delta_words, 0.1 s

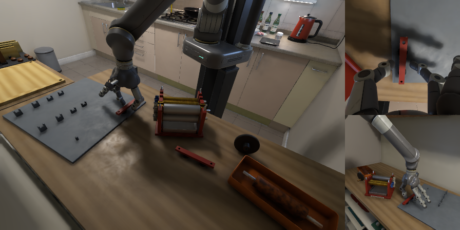R -167 440 582, -4 100 2, -87 -4 48, 38, tips 0 -32 176, 30 124 157, 0 29 178, -30 124 157. Base. Camera 480, 4 65 76, 100 -7 0

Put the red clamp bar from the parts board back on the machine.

R right 0 close 8t500504500i500500500m500496500r500500499 B500500500
